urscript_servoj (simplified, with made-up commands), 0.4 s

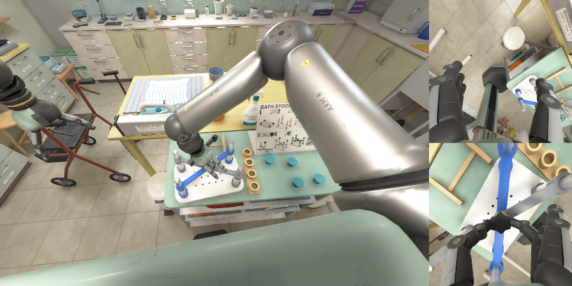R joints 105 -2 -123 105 -68 0 -25, 458 -28 176, 18 -21 -96, -78 -63 0, 29, tips 0 -24 144, 23 87 141, 0 23 146, -23 78 145. L joints 136 55 -137 96 -81 23 -107, 516 430 365, -1 0 -100, 65 -76 -1, 126, tips 0 76 145, 23 -74 147, 0 -74 147, -23 -74 147. Torso joints 846. Base. Camera 128 -9 764, 59 -10 -80, -16 -99 0
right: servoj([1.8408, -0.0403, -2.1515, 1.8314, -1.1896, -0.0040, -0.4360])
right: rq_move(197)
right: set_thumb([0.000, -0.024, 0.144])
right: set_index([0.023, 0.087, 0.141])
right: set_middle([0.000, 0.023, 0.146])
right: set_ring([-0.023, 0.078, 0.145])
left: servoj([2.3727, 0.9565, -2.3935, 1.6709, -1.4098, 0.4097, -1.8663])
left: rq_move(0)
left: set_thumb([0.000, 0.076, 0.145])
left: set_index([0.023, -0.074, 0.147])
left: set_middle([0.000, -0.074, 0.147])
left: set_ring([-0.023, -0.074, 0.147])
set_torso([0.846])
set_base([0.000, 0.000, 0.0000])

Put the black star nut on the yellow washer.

right: servoj([1.8383, -0.0380, -2.1543, 1.8329, -1.1871, -0.0080, -0.4356])
right: rq_move(192)
right: set_thumb([0.000, -0.025, 0.144])
left: servoj([2.3725, 0.9557, -2.3934, 1.6701, -1.4100, 0.4103, -1.8663])
set_base([0.000, 0.000, -0.0005])
